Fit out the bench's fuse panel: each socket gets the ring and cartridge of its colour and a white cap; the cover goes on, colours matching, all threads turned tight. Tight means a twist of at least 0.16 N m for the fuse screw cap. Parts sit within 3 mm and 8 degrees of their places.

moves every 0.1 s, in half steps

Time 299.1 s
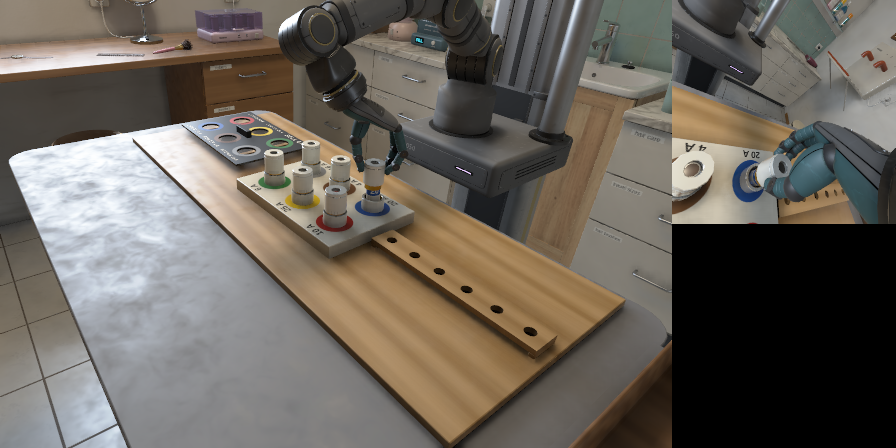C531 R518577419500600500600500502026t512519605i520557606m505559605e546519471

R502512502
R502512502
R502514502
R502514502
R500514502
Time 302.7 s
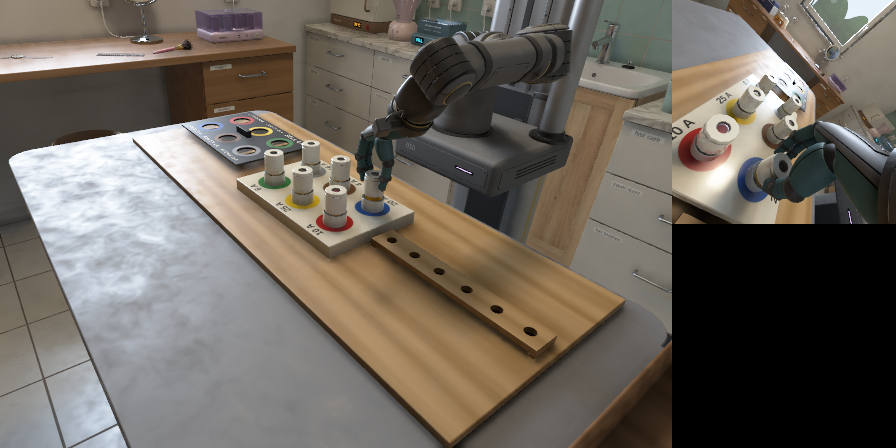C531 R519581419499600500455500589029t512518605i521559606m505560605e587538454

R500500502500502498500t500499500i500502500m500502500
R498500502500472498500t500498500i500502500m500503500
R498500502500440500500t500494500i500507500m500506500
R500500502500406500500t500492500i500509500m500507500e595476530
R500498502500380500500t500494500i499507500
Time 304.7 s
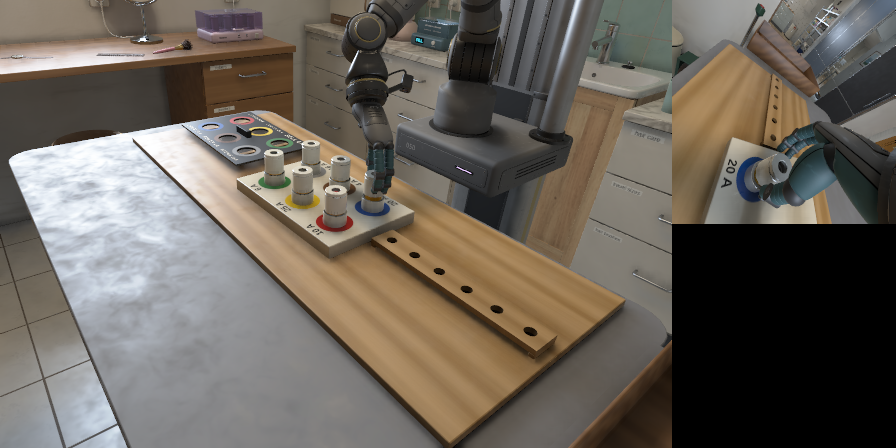C531 R519582418499600501525501403045t512511605i520568606m505569605e564496488

R496500501498356498500
R498500504498356498500
R498500504500358498500
R497500506500362498500t500504500i500497500m501497500
R497500506500374498500t500506500i500495500m501495500
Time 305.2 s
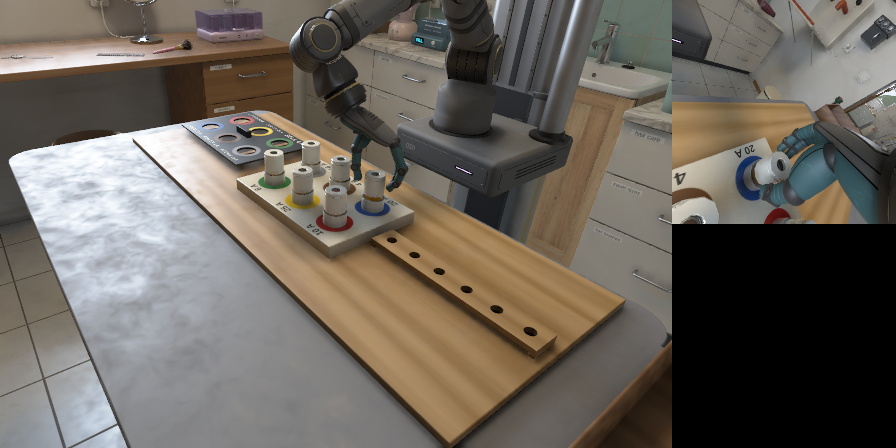C531 R519582418499600500593501464042t512512605i520567606m505567605e550510476

R499500504500394498500m500495500e468580454
R500500502500430498500t500505500i500494500m500495500
R500500502t500504500i500494500m500495500
Rt500504500i500494500m500495500
R500498502500496500500t500504500i500494500m500495500
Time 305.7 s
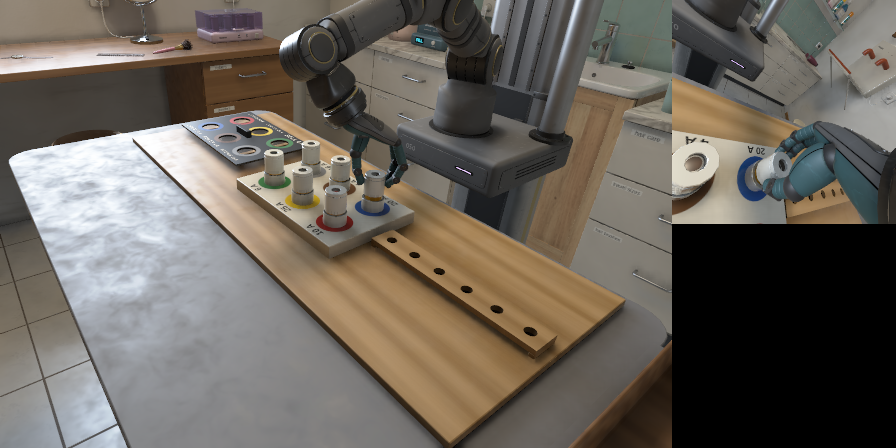C531 R519582419500600500600500502030t512518605i520560606m506560606e546521470

Rt500504499i500497499m500498499
Rt501511497i499494498m500495498
R498500502500506500500t502518495i499491497m500493497
R498500502500532500500t502519495i499490498m499492497
R498498502500566500500t501519495i499489498m499491497
R500498500500604500500t501516496i498491498m500492498
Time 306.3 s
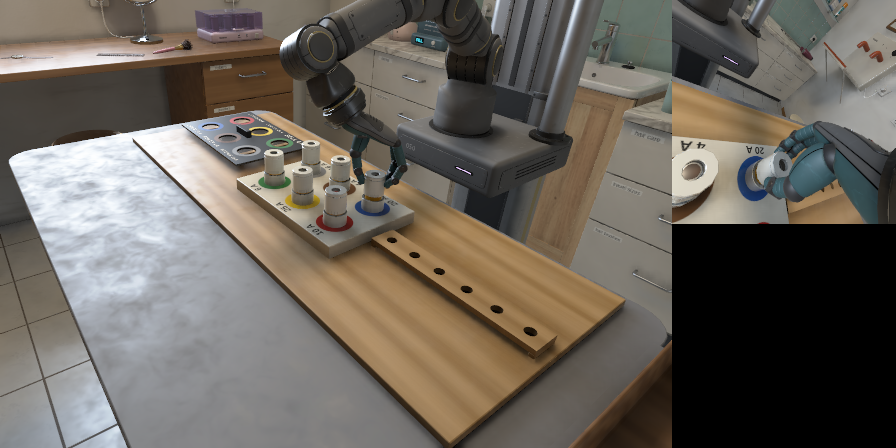C531 R519582419500600500600500490026t513520604i521559606m505559605e547518471

R500498500500630500500t501513497i498492498m500494498e550410553
R498498500500646500500t501514497m500493498
R498498500500652500500
R498498500500656500500t501517496i499491498
R498500502500656500500t501519495m499492498
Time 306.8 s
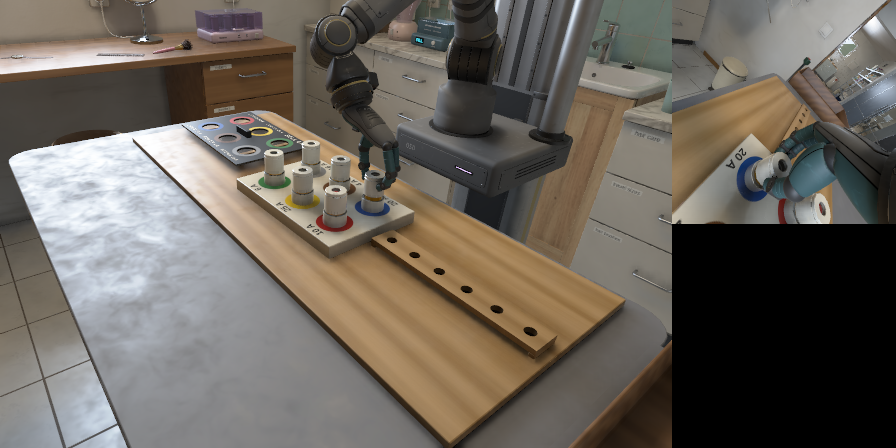C531 R519582418500600500553501415027t513519605i520558605m506559605e558501482

R498500502500658500500t501520494i499490497
R498500504500654500500
R498500502500642500500m500492497e579474526
R498502502498630500500
R498504502498622502500
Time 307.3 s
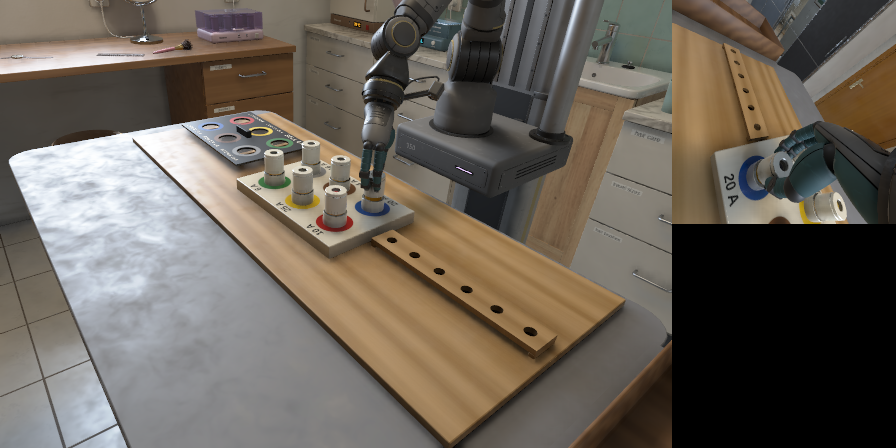C531 R519582419501600502458502409026t512520604i521559605m505560605e572493491

R496504501500626502500m500490497e664564414
R496500499499632504500t503517495
R496496499501642504500
R498496498501650506500
R498496498501654506500
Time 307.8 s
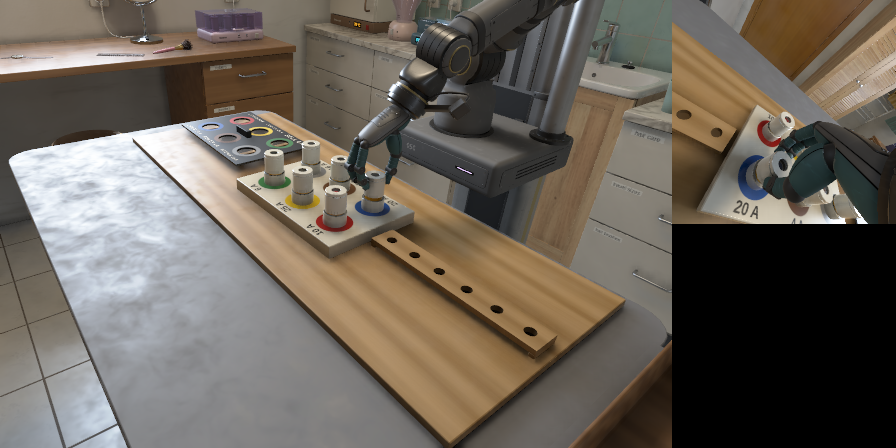C531 R519582419503600500403503474026t513519604i521558605m506559605e602512473

R500498498503656504500
R498500500504658502500t502520495i498492498m499492497
R498500502504656502500
R500500502506642501500e391568442
R499500504506620501500t503514497i499494499m500494498
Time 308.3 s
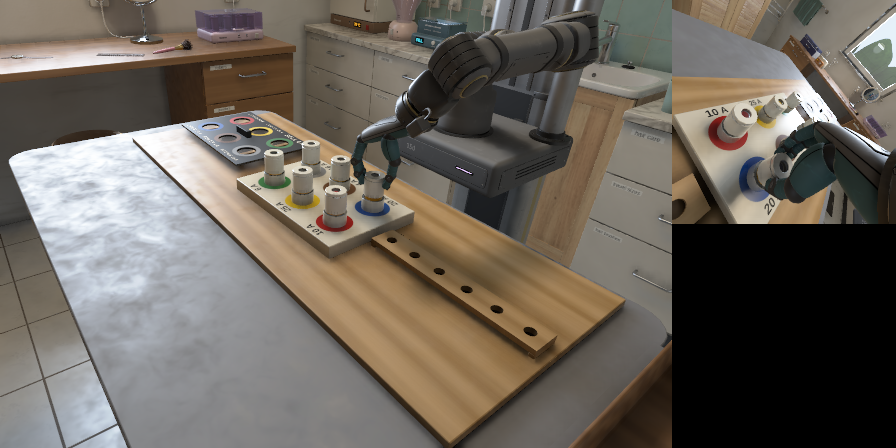C531 R519582418500600498427501568026t510520604i520558605m505559605e597535457

R499500504504582501500t501504499i500498499m500498499
R499500504504548499500t500499500i500500499m501500500
R499500504502522498500t500498500i500501500m500501500
R500500502502502498500t501498500i500502500m500501500
R500500502500472498500t501498500i500502500m500502500
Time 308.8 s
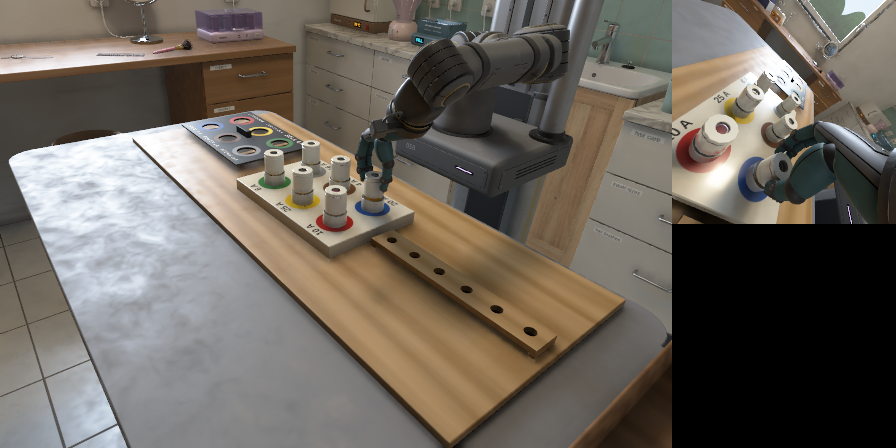C531 R519582419500600500456500590031t510517604i521560605m506561605e586538454

R500500500500440500500t501494500i500506500m500506500
R500500502500406500500t501494500i500507500m500507500e595478530
R500500502500380500500t502495500m500505500
R498498502500366500500i499504500
R498498504500360502500
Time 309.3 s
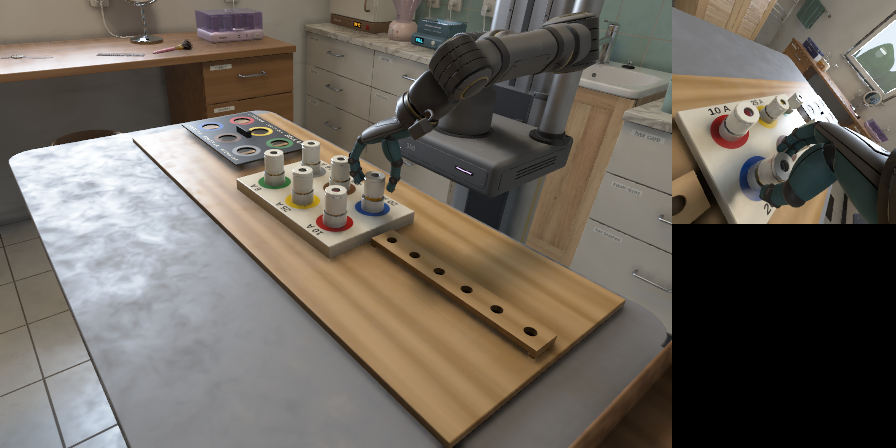C531 R519582418501600499414501551044t512511604i521567605m506568605e601533459

R499498504500358502500e547396575
R499500504499356504500
R499500504499356504500
R498502504500360502500
R498502502500368502500
